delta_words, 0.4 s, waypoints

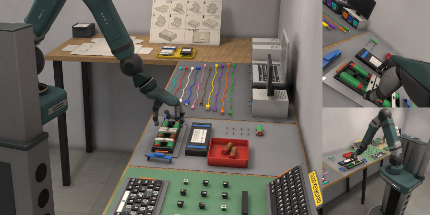R 24 629 1551, 3 100 7, 97 -1 -23, 45, tips 15 6 125, 15 88 125, 6 44 74. Base. Camera 681, 0 35 94, 100 0 0

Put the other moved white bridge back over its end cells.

R left 1 down 15 near 2 tipnear 2 ccw 3 open 1t500500500i500501500m500500500 B500500500
